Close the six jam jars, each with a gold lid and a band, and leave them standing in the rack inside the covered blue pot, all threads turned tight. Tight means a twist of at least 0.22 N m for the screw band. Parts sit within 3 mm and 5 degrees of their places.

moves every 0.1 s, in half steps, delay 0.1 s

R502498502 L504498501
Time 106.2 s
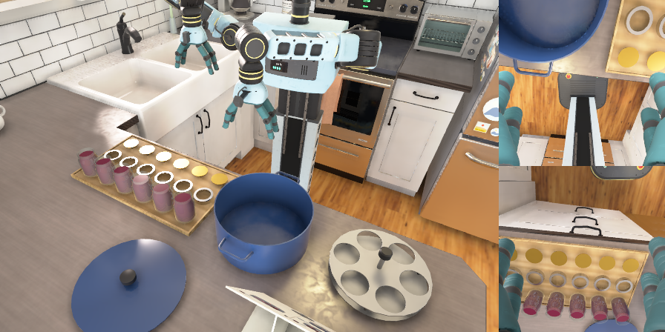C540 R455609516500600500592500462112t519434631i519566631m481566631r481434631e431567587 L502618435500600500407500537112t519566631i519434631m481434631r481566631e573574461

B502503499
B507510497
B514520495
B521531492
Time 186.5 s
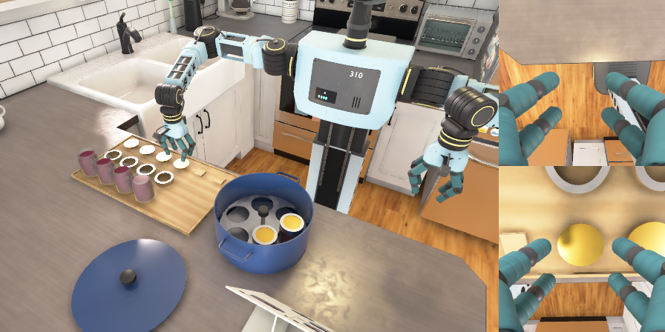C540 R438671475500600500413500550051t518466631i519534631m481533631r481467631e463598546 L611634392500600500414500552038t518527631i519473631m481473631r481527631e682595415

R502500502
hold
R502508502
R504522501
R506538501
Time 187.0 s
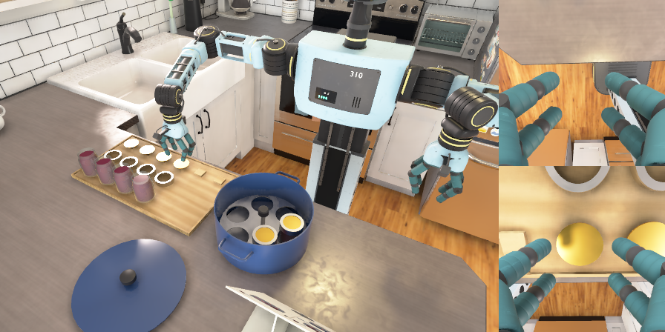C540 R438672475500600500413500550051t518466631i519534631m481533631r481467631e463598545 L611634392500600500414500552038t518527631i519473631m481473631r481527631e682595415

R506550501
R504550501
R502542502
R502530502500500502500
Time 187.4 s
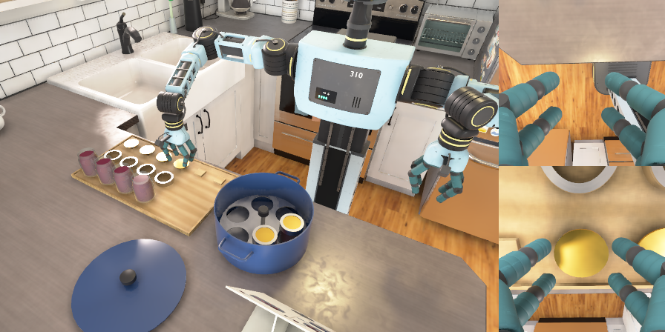C540 R439679475501600500413500550051t518466631i519534631m481533631r481467631e462599543 L611634392500600500414500552038t518527631i519473631m481473631r481527631e682595415

R502516502
hold
L502500502
Rt500505500i500495500m500495500r500505500
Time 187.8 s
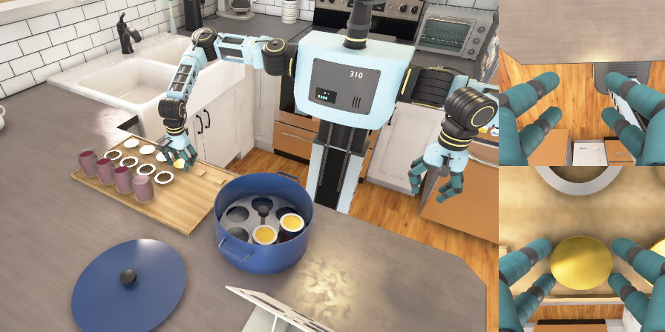C540 R439682475500600500413500550051t518466631i519534631m481533631r481467631e462600543 L611634392500600500414500552038t518527631i519473631m481473631r481527631e682595415

hold
Rt500505500
Rt500502500i500495500m500500501r500505500
Rt500501500i500499500m500498500r500501500
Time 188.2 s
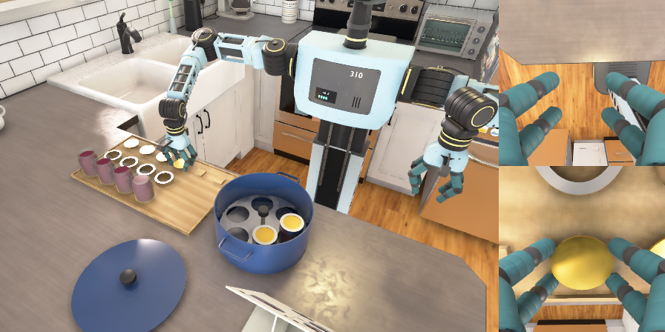C540 R439683475500600500413500550044t518470631i519530631m481530631r481470631e462600543 L611634392500600500414500552038t518527631i519473631m481473631r481527631e682595415

hold
hold
hold
hold
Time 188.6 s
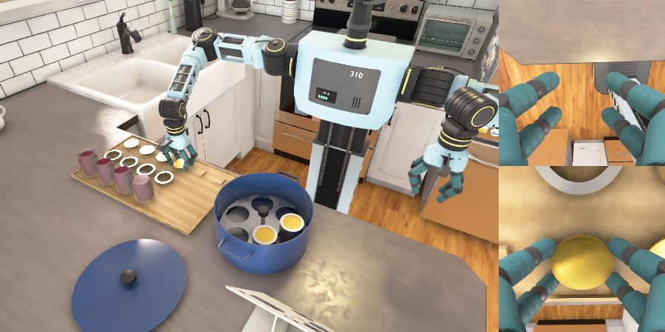C540 R439682475500600500413500550044t518470631i519530631m481530631r481470631e462600543 L611634392500600500414500552038t518527631i519473631m481473631r481527631e682595415

hold
R502500500
R502500498
hold
R502498500
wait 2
R500486500
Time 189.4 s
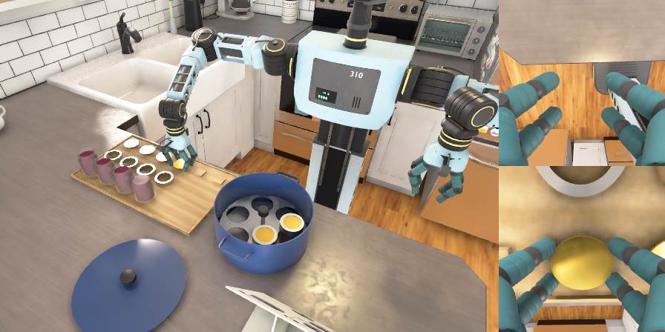C540 R439682475500600500413500550044t518470631i519530631m481530631r481470631e462600543 L611634392500600500414500552038t518527631i519473631m481473631r481527631e682595415

R499470496
R491452481
R480438465
R469428442
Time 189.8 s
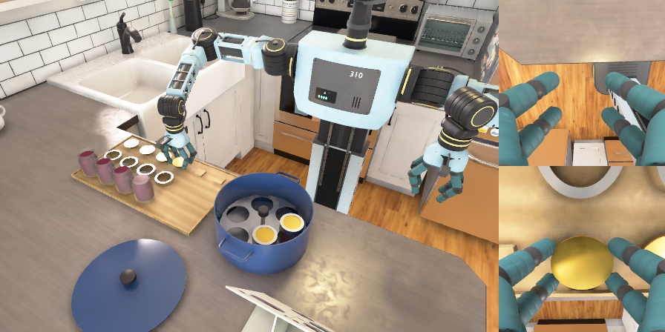C540 R438678473500600500413500550044t518470631i519530631m481530631r481470631e461600542 L611634392500600500414500552038t518527631i519473631m481473631r481527631e682595415

R460422425
R455418414
R452420410
R449428405e475502399
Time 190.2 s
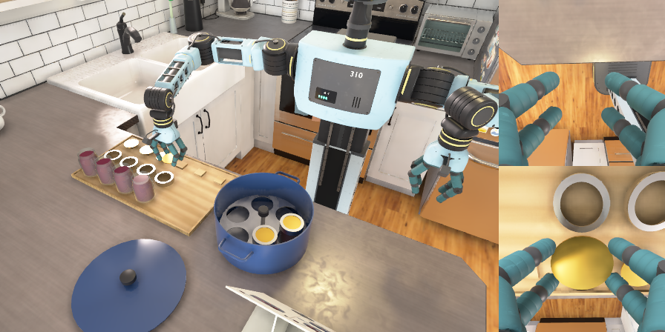C540 R432667463500600500413500550044t518470631i519530631m481530631r481470631e458601534 L611634392500600500414500552038t518527631i519473631m481473631r481527631e682595415

R447440401
R446454399
R449466403
R457476419
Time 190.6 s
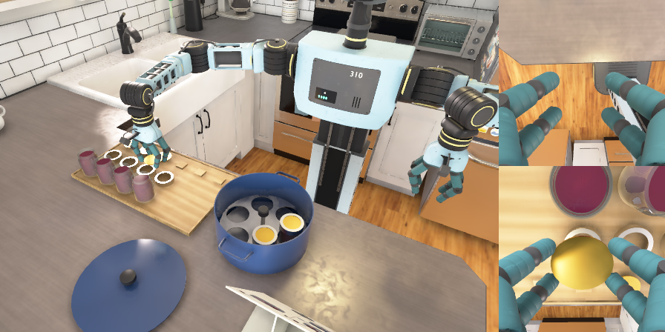C540 R422656445501600500414501550044t518470631i519530631m481530631r481470631e454602511 L611634392500600500414500552038t518527631i519473631m481473631r481527631e682595415

R469484440
R481490467
R492496485
hold
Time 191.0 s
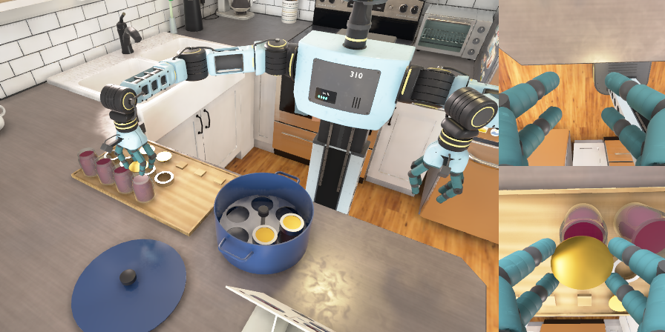C540 R417653435501600500414500550044t518470631i519530631m481530631r481470631e455601501 L611634392500600500414500551038t518527631i519473631m481473631r481527631e682595415

hold
hold
hold
R500516502
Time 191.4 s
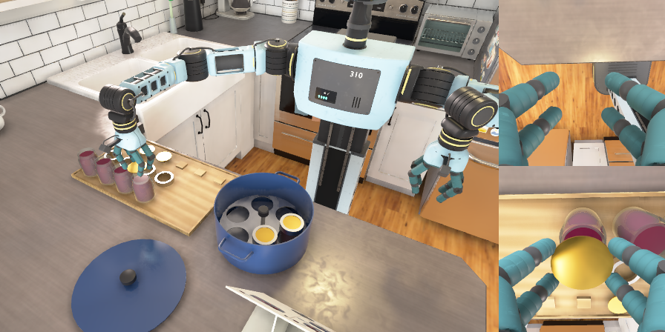C540 R417653435500600500413500550044t518470631i519530631m481530631r481470631e455601501 L611634392500600500414500552038t518527631i519473631m481473631r481527631e682595415

R501532504
R501542504
R501542504
R503536504
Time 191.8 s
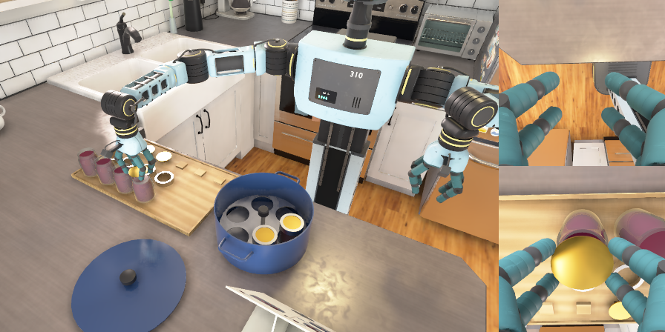C540 R416659435500600500413500550044t518470631i519530631m481530631r481470631e455603501 L611634392500600500414500552038t518527631i519473631m481473631r481527631e682595415

R502530502m500499500
R502518502t500501500
Rt500499500i500501500m500501500r500499500
Rt500496500i500504500m500503500r500496500
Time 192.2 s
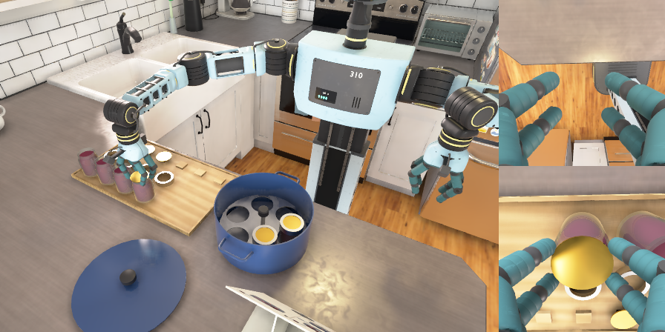C540 R416663435500600500414500550044t518470631i519530631m481530631r481470631e455605501 L611634392500600500414500552038t518527631i519473631m481473631r481527631e682595415

Rt500494500i500506500m500506500r500494500
Rt500494500i500506500m500507500r500494500
Rm500505500
Rm500502500
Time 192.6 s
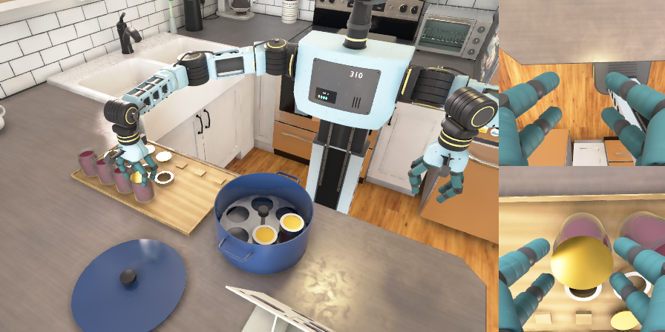C540 R416663435500600500413500550057t518464631i519536631m481537631r481464631e455605501 L611634392500600500414500552038t518527631i519473631m481473631r481527631e682595415

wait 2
R502486502
R503472506
R514466524
R525468547
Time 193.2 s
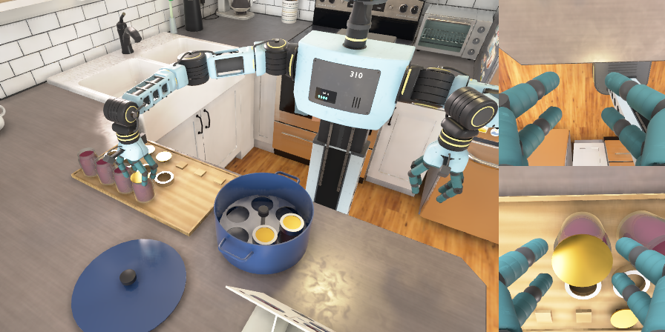C540 R417661435500600500414500550058t518463631i519537631m481537631r481463631e455604503 L611634392500600500414500552038t518527631i519473631m481473631r481527631e682595415

R541482573
R550498590
R550524590
R544546576
